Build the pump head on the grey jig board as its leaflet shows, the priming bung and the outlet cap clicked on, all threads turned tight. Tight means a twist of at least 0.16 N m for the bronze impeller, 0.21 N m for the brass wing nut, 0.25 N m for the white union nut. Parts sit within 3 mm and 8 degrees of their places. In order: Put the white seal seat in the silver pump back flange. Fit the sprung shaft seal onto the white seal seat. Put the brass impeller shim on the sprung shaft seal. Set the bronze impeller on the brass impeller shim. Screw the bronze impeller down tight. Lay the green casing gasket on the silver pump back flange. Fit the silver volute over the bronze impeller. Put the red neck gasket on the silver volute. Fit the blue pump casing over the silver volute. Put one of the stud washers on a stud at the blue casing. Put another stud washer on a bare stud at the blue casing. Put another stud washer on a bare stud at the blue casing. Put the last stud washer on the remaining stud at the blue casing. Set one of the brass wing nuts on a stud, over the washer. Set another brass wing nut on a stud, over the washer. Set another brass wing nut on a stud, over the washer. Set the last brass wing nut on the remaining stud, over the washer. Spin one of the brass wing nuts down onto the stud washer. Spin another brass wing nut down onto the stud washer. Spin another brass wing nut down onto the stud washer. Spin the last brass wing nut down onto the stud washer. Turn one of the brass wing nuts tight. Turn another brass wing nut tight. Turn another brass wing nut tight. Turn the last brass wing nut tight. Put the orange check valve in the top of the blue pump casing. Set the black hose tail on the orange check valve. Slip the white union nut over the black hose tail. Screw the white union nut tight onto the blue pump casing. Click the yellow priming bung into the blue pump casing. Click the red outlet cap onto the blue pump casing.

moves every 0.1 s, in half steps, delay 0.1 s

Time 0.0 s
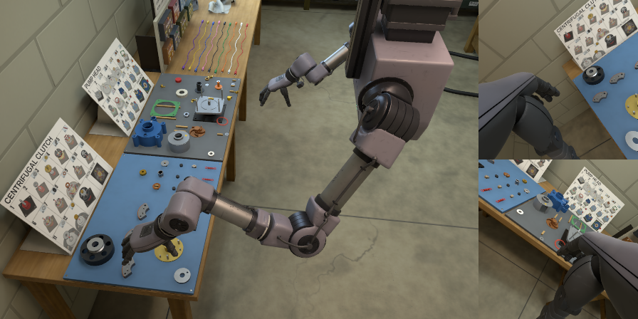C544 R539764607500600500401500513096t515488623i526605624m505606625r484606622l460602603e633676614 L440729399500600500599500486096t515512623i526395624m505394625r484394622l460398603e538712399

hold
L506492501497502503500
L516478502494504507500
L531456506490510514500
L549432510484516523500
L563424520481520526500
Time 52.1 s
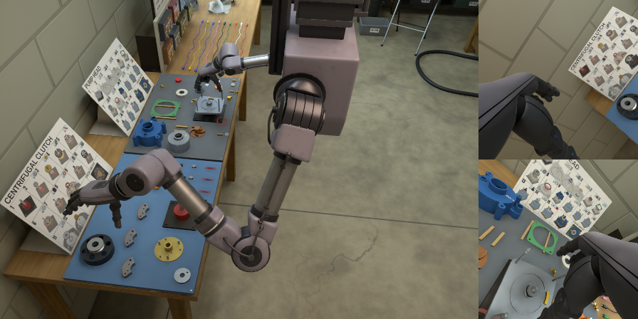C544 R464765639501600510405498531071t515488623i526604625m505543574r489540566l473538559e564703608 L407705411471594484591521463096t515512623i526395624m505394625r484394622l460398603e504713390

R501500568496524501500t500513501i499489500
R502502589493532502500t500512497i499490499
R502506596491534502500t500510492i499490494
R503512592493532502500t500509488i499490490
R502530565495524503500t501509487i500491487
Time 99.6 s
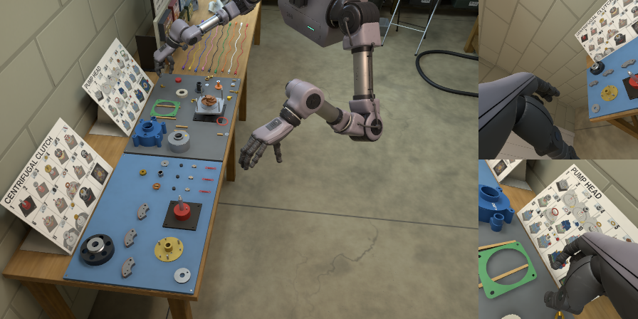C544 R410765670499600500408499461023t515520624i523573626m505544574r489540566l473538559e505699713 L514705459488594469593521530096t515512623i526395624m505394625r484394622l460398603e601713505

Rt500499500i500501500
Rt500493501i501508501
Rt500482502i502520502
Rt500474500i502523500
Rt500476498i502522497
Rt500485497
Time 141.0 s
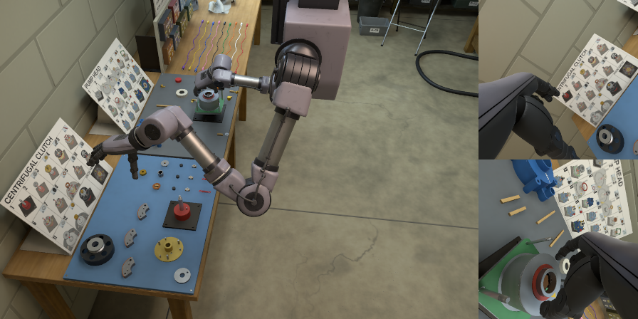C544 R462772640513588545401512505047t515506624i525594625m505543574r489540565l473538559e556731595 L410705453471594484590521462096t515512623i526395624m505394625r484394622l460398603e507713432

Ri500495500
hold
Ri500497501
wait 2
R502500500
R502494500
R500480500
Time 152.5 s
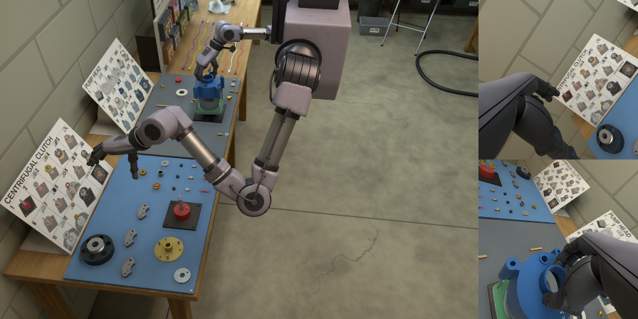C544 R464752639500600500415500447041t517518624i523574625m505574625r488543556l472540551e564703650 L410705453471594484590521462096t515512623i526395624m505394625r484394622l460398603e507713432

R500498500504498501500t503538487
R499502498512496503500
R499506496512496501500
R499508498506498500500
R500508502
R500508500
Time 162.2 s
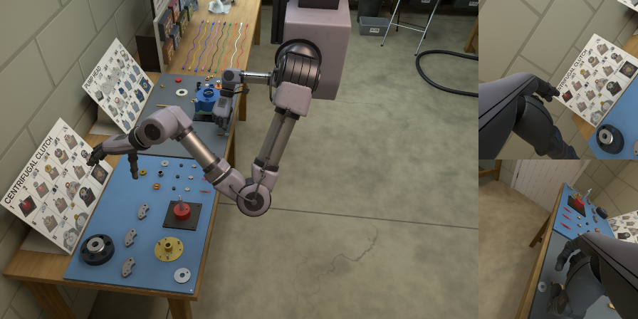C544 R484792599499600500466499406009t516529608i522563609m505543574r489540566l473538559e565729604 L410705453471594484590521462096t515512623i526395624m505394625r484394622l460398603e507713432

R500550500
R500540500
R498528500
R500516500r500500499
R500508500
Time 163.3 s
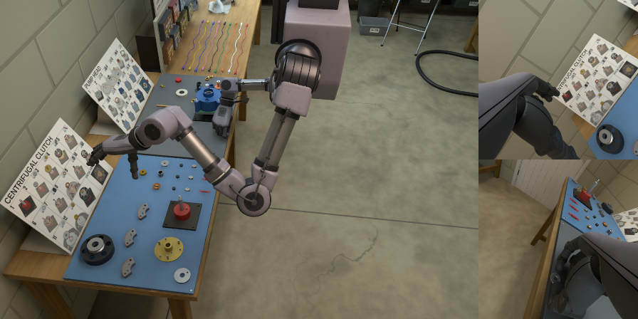C544 R484803599499600500466499406004t516532608i522560609m505543574r489540566l473538559e562730602 L410705453471594484590521462096t515512623i526395624m505394625r484394622l460398603e507713432

Rt500502499i500498499m500500499r500500499l500500499
Rt500503499i500497499m500500497r500500497l500500497
Rt500504499m500500497
Rm500500497r500500497l500500498
Ri500497499m500500497r500500497l500500498
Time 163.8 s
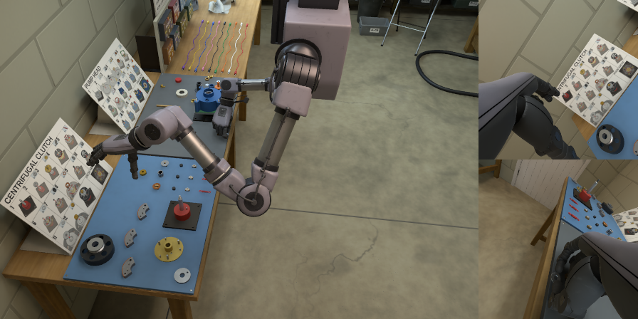C544 R484803599499600500466499406004t516532608i522559609m505543571r489540563l473538557e562730602 L410705453471594484590521462096t515512623i526395624m505394625r484394622l460398603e507713432

Rm500500497l500500498
Rt501504499m500500497r500500497l500500498
hold
Rm500500497r500501498l500501498
hold
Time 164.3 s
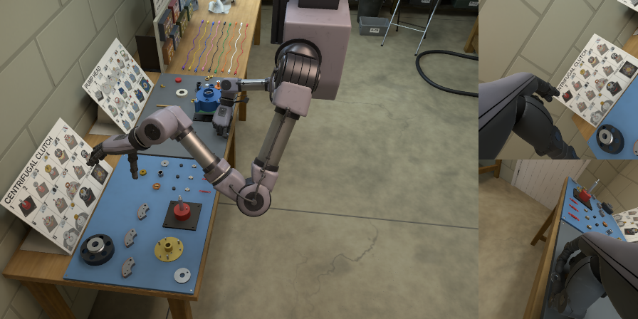C544 R484803599499600500466499406004t515532608i522559609m505543567r489540559l473538554e562730602 L410705453471594484590521462096t515512623i526395624m505394625r484394622l460398603e507713432

R500498500
R502486500i500496498m500501499r500501499l500501499
R500464500
R500438500
R500414500
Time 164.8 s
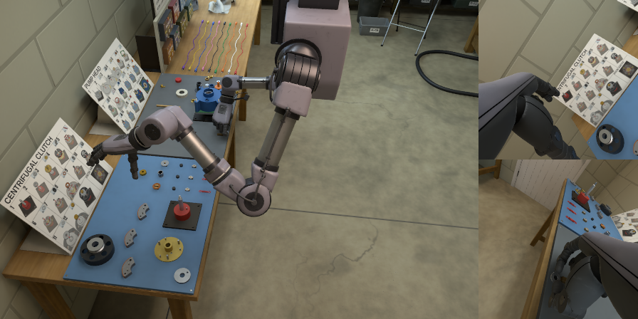C544 R484795599499600500466500406004t515533608i522559609m505544564r488542557l472539552e565729603 L410705453471594484590521462096t515512623i526395624m505394625r484394622l460398603e507713432

R499404504500502498500
R494404509500506498500
R485414525498516500500
R474442551498530500500
R463464573500544500500
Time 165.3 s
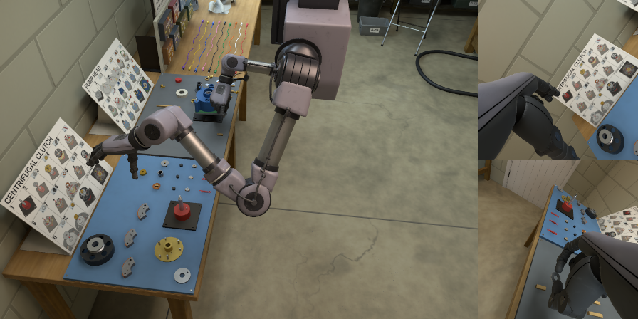C544 R482773603500600500458500409004t515533608i522559609m505544564r488542557l472539552e568726612 L410705453471594484590521462096t515512623i526395624m505394625r484394622l460398603e507713432

R453478587500554500500
R449486592498556500500
R446488598500560500500
R448488598501560502500
R447488600501560502500
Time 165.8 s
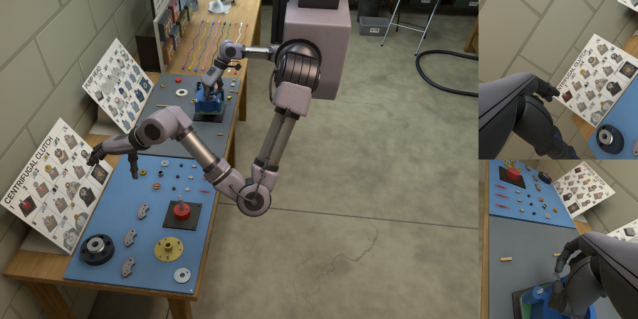C544 R469768627501600500419500442004t515533608i522559609m505544564r488542557l472539552e567717632 L410705453471594484590521462096t515512623i526395624m505394625r484394622l460398603e507713432

R447488600502560500500
R449492594502558500500
R456500582502552500500
R468516562502538500500
R480528536502522500500
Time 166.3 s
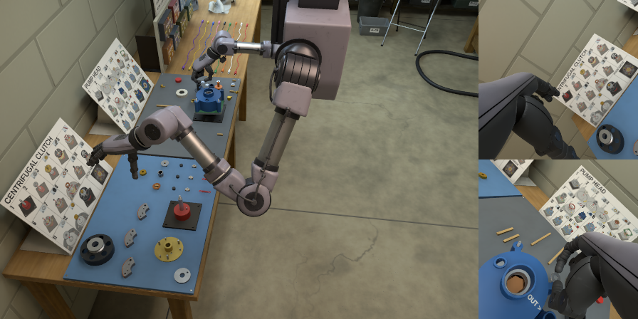C544 R455767653501600499400501492004t515533608i522559609m505544564r488542557l472539552e557716637 L410705454471594484590521462096t515512623i526395624m505394625r484394622l460398603e507713432

R490530516502512500500
R497522503
R500512500
hold
hold
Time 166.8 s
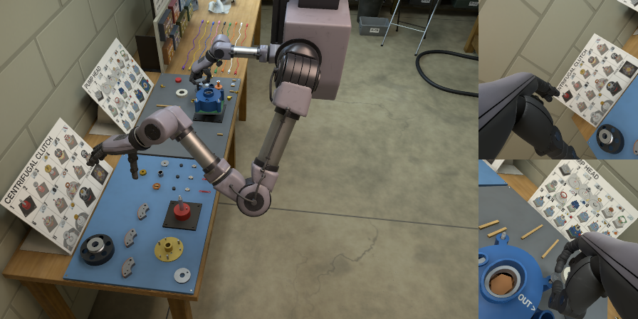C544 R454772655500600500400500497004t515533608i522559609m505544564r488542557l472539552e555718634 L410705453471594484590521462096t515512623i526395624m505394625r484394622l460398603e507713432

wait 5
R500502500
R500504500502500499500
R500508500504500499500
R500510500
R500510500
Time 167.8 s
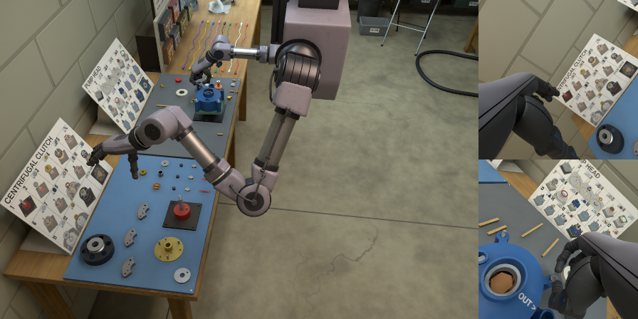C544 R454773655501600502400501497004t515533608i522559609m505544564r488542557l472539552e555718633 L410705453471594484590521462096t515512623i526395624m505394625r484394622l460398603e507713432

R500508502
R500510500
R500510500
R500510500
R500508500
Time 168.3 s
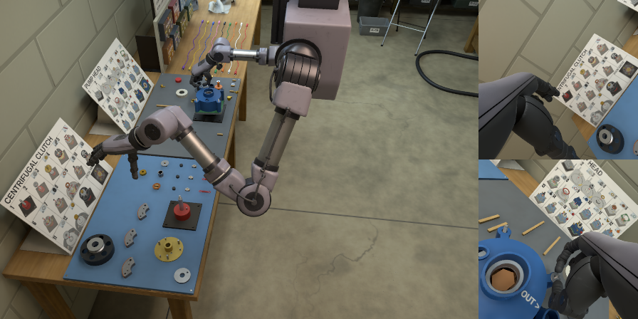C544 R454775655501600502400501497004t515533608i522559609m505544564r488542557l472539552e554719631 L410705453471594484590521462096t515512623i526395624m505394625r484394622l460398603e507713432

R500508500
hold
R500500500
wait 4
Rt502505498i500497499
Rt501503499i500498500
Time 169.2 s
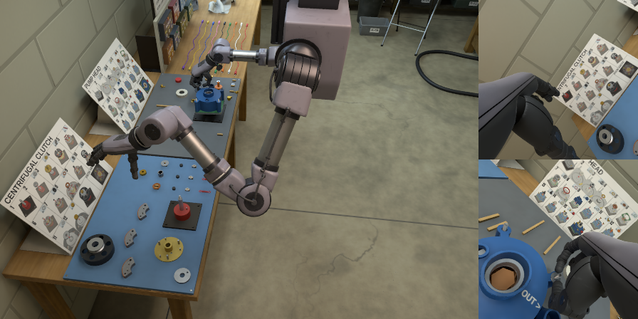C544 R454776655501600502400501497004t515532608i522559609m505544564r488542557l472539552e554719631 L410705453471594484590521462096t515512623i526395624m505394625r484394622l460398603e507713432

Rt500501500i500499500
Rt500499500i500501500
hold
Rt500498500i500502500
Rt500498500i500502500
Rt500498500i500504500
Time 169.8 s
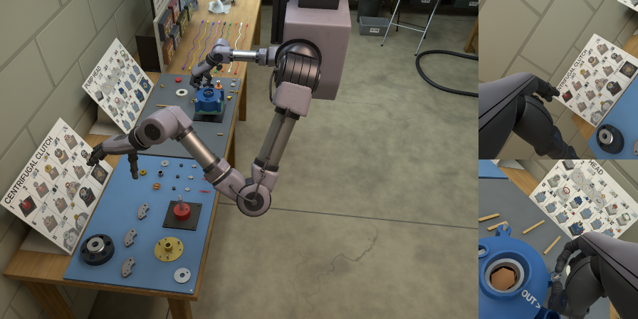C544 R454776655501600502400501497006t516531608i522560608m505544564r488542557l472539552e554719631 L410705453471594484590521462096t515512623i526395624m505394625r484394622l460398603e507713432

hold
Rt500499500
Ri500501501m500499505r500499504l500499503
Rm500500506r500499505l500499505
Rm500500506r500499506
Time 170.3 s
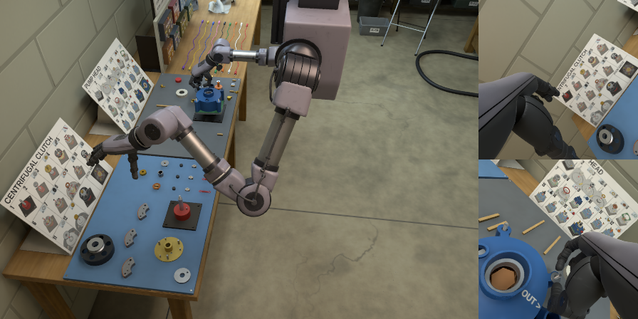C544 R454776655501600502400501497010t515529608i522563609m505544565r488541558l473539553e554719631 L410705453471594484590521462096t515512623i526395624m505394625r484394622l460398603e507713432

R500496500m500500505r500499505l500499504
R500488500m500499504l500499503
R501482504500502500500m500500503
R503476513500510500500r500500501
R504480532500522500500
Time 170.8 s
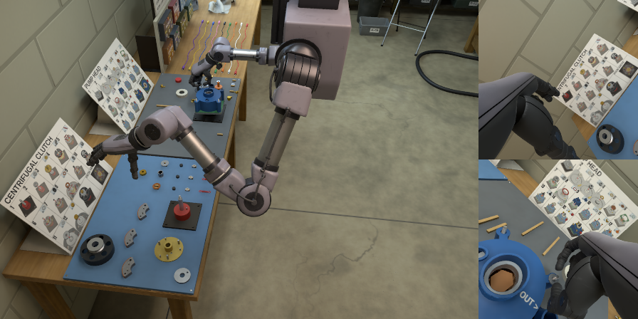C544 R454774656501600502400501497010t515529608i522564609m505543574r489540565l473537559e554719632 L410705453471594484590521462096t515512623i526395624m505394625r484394622l460398603e507713432

R504498557500538500500
R505520576500552500500
R509536587500560500500
R510546589500564502500
R507548593501566502500
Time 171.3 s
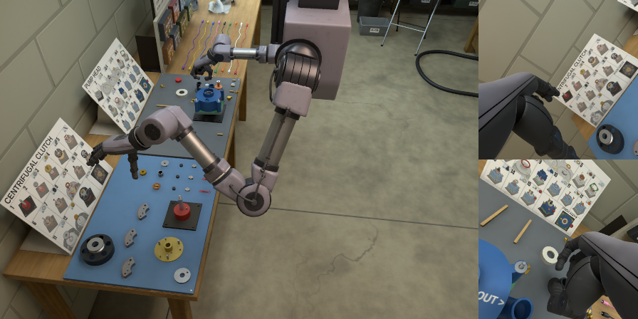C544 R455776672502600500406501535010t515529608i522564609m505544574r489540566l473537559e553718634 L410705453471594484590521462096t515512623i526395624m505394625r484394622l460398603e507713432

R508546591502566500500
R507544586502562500500
R506538574502552500500
R505528553502538500500
R504518534502526500500
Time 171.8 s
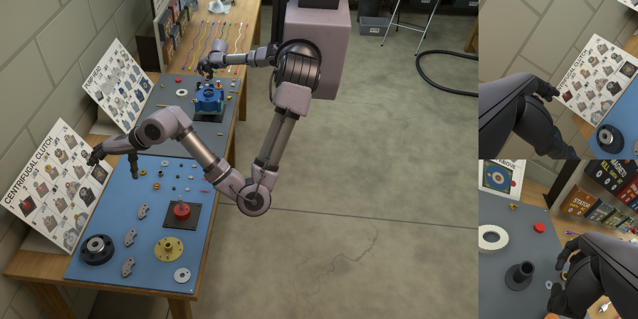C544 R458788695500600499440501580010t515529608i522564609m505544574r489540566l473537559e538718632 L410705453471594484590521462096t515512623i526395624m505394625r484394622l460398603e507713432

hold
hold
hold
hold
R500512500
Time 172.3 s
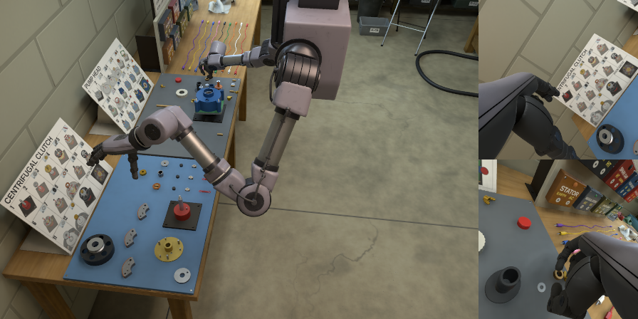C544 R458790699500600500450500586010t515529608i522564609m505544574r489540566l473537559e533717631 L410705453471594484590521462096t515512623i526395624m505394625r484394622l460398603e507713432

R500528500
R500542500
R500548500
R500542498
R500532498
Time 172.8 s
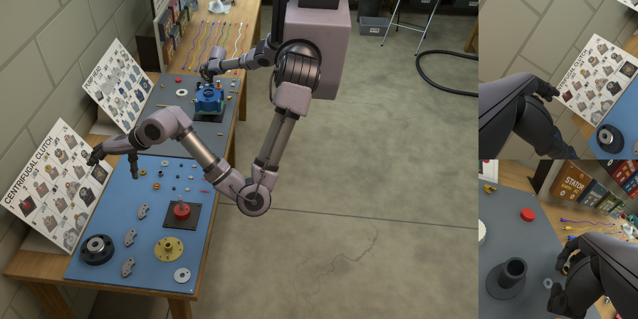C544 R458799699500600499449501586010t515529608i522564609m505544574r489540566l473537559e524716629 L410705453471594484590521462096t515512623i526395624m505394625r484394622l460398603e507713432

R500520500
R500510500
R500504500
hold
hold
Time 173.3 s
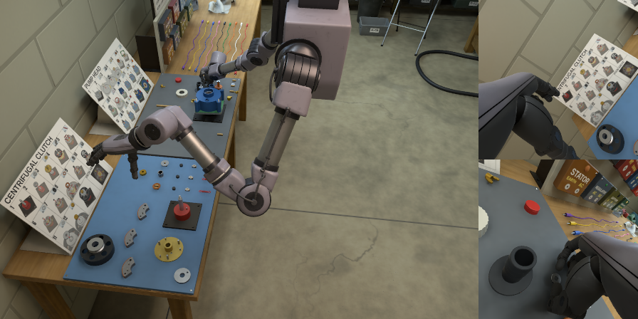C544 R458803699500600500449500586010t515529608i522564609m505544574r489540566l473537559e520714628 L410705453471594484590521462096t515512623i526395624m505394625r484394622l460398603e507713432

Rt500503500i500497500
Rt500505500i500496500
Rt500502500i500498500
R500502500t500501499i500499499m500500499r500500499
Rt501503499i500497499m500500497r500500497l500500498
R500502500
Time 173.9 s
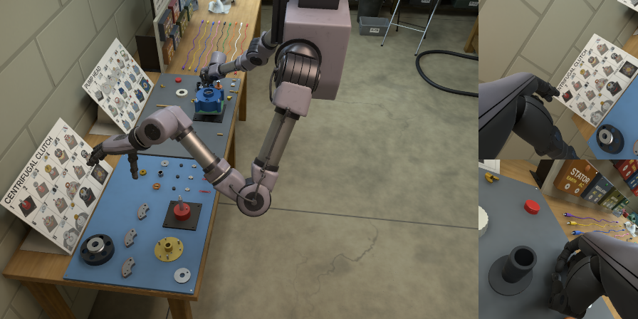C544 R458803699500600500449500586004t516532607i522560608m505544574r489540565l473537559e520714628 L410705453471594484590521462096t515512623i526395624m505394625r484394622l460398603e507713432

Rm500500497r500500497l500500497
Rt500503499i500497499m500500497r500500497
Rt500504499m500500497r500500497l500500498
Rm500500497r500500497l500500498
Rm500500497r500501498l500500498
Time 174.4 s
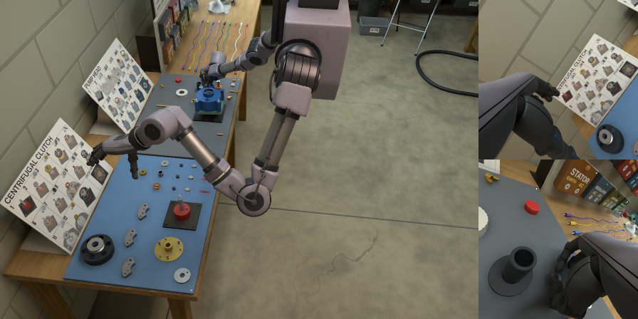C544 R458803699500600500449500586004t515533608i522560609m505544569r489540560l473537555e519714628 L410705453471594484590521462096t515512623i526395624m505394625r484394622l460398603e507713432

hold
Rm500500497r500501499l500501499
hold
Rr500501499l500501499
R502500499
R502496499
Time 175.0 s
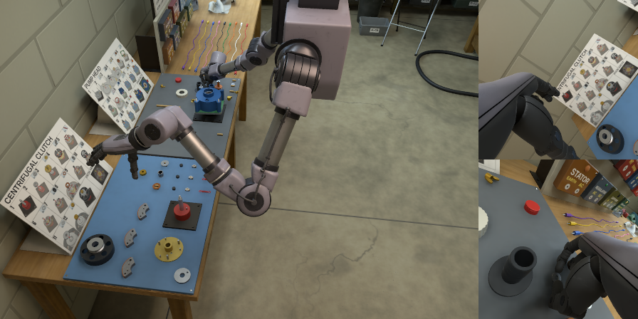C544 R458803699500600500449500586004t515533608i522560609m505544564r488541558l473538553e519714628 L410705453471594484590521462096t515512623i526395624m505394625r484394622l460398603e507713432

R502480500
R500456502
R500432500
R500410500
R497404487500496500500
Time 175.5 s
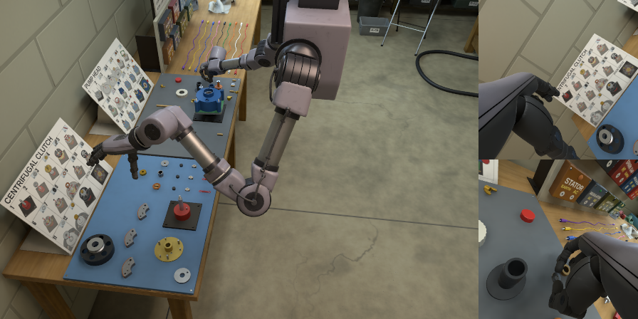C544 R458794699500600500450500586004t515533608i522560609m505544564r488542558l473539553e530717630 L410705453471594484590521462096t515512623i526395624m505394625r484394622l460398603e507713432

R496414468500488500500
R493436438498478500500
R491462413499468498500
R488476396498462500500
R488484387498458500500
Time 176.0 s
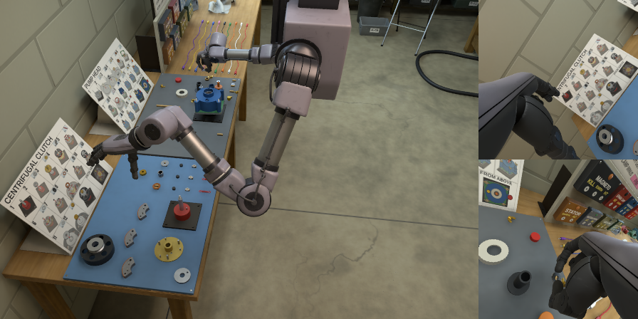C544 R456774684501600501434500575004t515533608i522560609m505544564r488542558l473539553e548719631 L410705453471594484590521462096t515512623i526395624m505394625r484394622l460398603e507713432

R488486387498458500500
R485484389498458500500
R486484387498458500500
R486486387498458500500
R486486385498458500500
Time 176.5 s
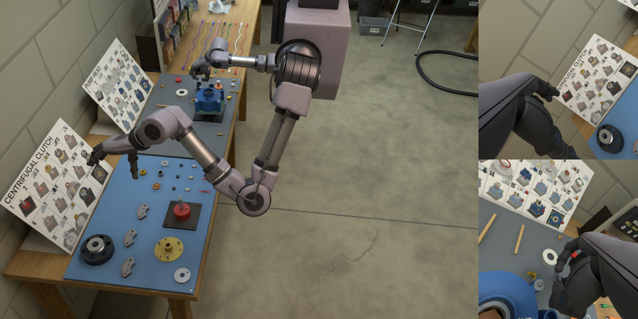C544 R453769656501600501412500548004t515533608i522560609m505544564r488542558l473539553e553724622 L410705453471594484590521462096t515512623i526395624m505394625r484394622l460398603e507713432

R487488389498460500500
R489498406498466500500
R491512430500474502500
R494522457500484502500
R497526481498492500500
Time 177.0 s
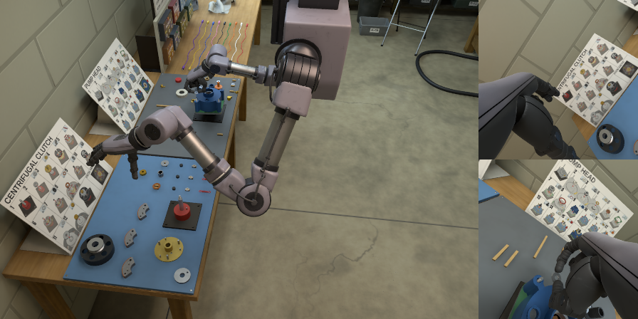C544 R450768630500600501401500517004t515533608i522560609m505544564r488542558l473539553e552730605 L410705453471594484590521462096t515512623i526395624m505394625r484394622l460398603e507713432

R499520496
hold
hold
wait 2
R500502502
R500504502502500500500
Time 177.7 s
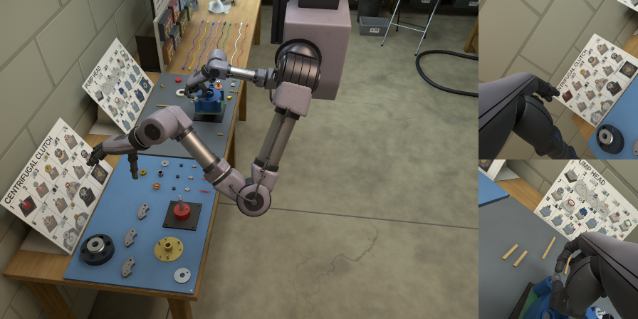C544 R450772627500600500401500514004t515533608i522560609m505544564r488542558l473539553e552730603 L410705453471594484590521462096t515512623i526395624m505394625r484394622l460398603e507713432

R500506502
R500510500502500499500
R500512500
R500498500500500500500t502504499i500496499l500501499
hold
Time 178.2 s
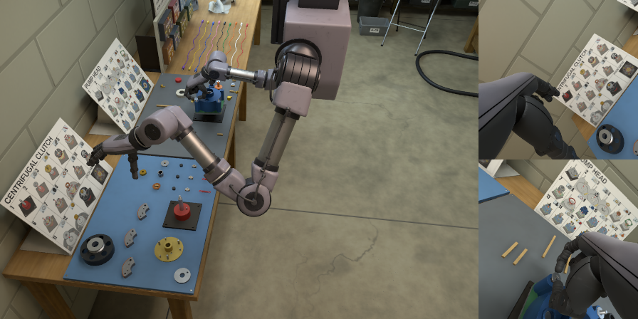C544 R450774628501600502401501514004t515533608i522560609m505544564r488542558l473539553e551730602 L410705453471594484590521462096t515512623i526395624m505394625r484394622l460398603e507713432

hold
hold
hold
hold
R500498500
R500496500m500500501l500500501
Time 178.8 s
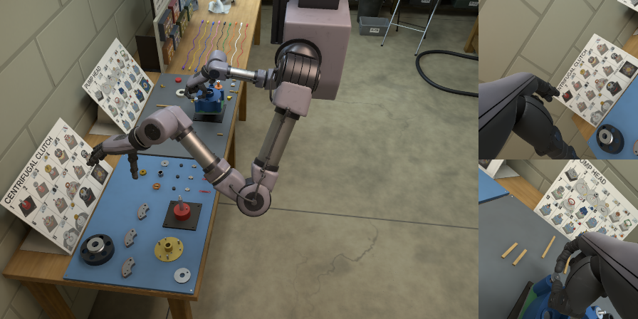C544 R450773628501600501401500514004t516533608i522559610m505544564r488542558l472540552e551730603 L410705453471594484590521462096t515512623i526395624m505394625r484394622l460398603e507713432

R500496500
R500496500t501503498i500497498
Rm500500501r500500501
hold
Rt501504498
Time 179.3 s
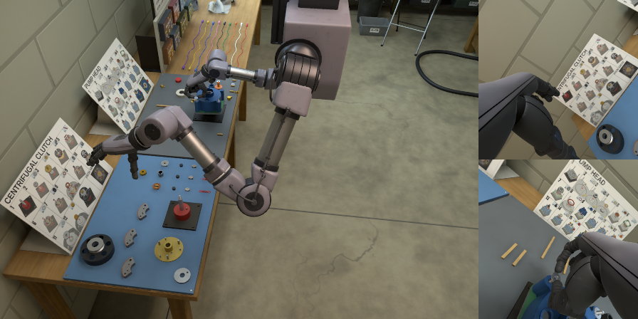C544 R450772628501600501401500514004t516533608i522559609m505544565r488542558l472540553e551730603 L410705453471594484590521462096t515512623i526395624m505394625r484394622l460398603e507713432

Ri500496498
R500500500502500500500m500500499r500500499
R500502500508500502500
R500506498513500505500
R500510498t500505499
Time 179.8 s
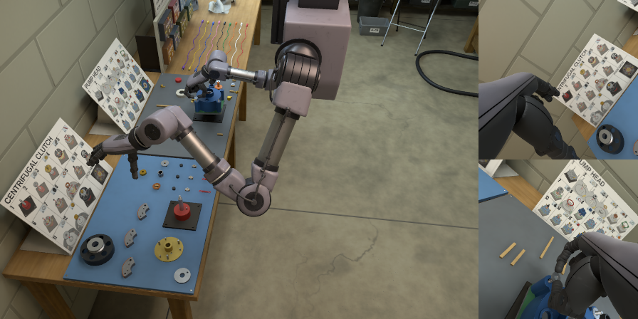C544 R450772628499600505401498514004t516533608i522559609m505544565r488542558l472540553e552730601 L410705453471594484590521462096t515512623i526395624m505394625r484394622l460398603e507713432

R500510500504500501500
R500510502
R498510500
R500510500
R500508500
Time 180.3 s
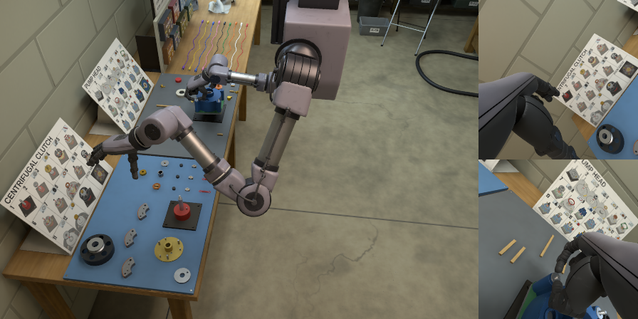C544 R450775628498600509401497514004t515533609i522559609m505544565r488542558l472540553e552731599 L410705453471594484590521462096t515512623i526395624m505394625r484394622l460398603e507713432

R500508500
R500500500
hold
hold
hold
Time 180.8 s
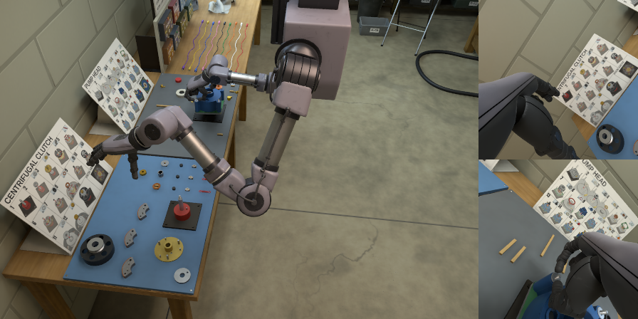C544 R450776628498600509401497514004t515533609i522559609m505544565r488542558l472540553e552731598 L410705453471594484590521462096t515512623i526395624m505394625r484394622l460398603e507713432

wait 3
R500502500
R500506500
R500508500
R500500500
hold
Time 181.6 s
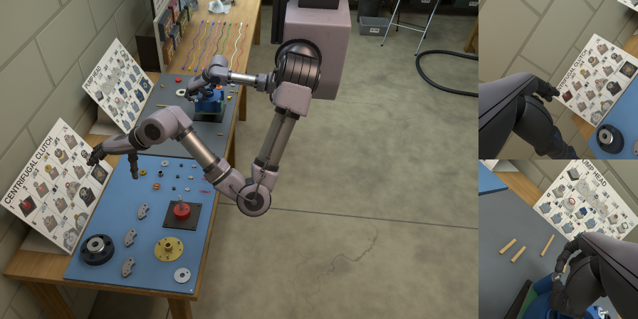C544 R450776628498600509401497514004t515533608i522559609m505544565r488542558l472540553e552731598 L410705453471594484590521462096t515512623i526395624m505394625r484394622l460398603e507713432

hold
hold
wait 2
R500498500
R500496500
R500496500
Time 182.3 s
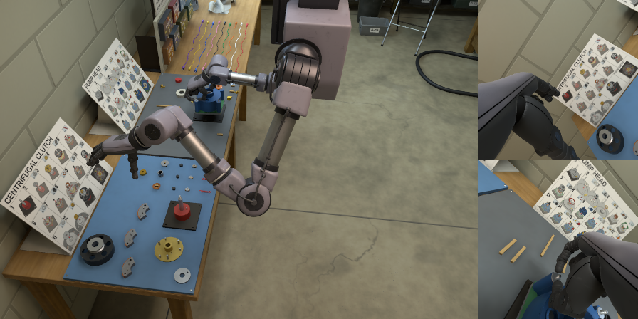C544 R450776628498600509401497514004t515533609i522559609m505544565r488542558l472540553e552731598 L410705453471594484590521462096t515512623i526395624m505394625r484394622l460398603e507713432

R500496500
hold
hold
Rt502504498i500497499
hold
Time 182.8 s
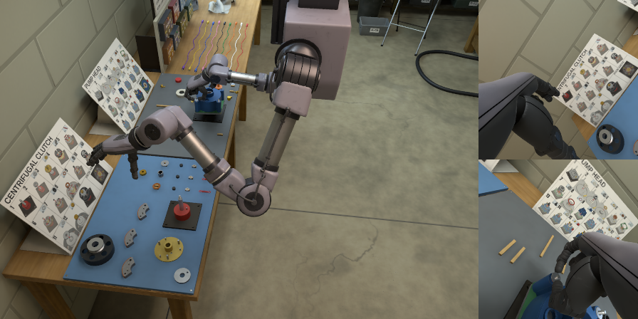C544 R450775628498600509401497514004t515533609i522559609m505544565r488542558l472540553e552731599 L410705453471594484590521462096t515512623i526395624m505394625r484394622l460398603e507713432

Rm500500501
R498502501501500496500r500500501
R498504501503500495500
R498506500503500497500
R500508500l500499501
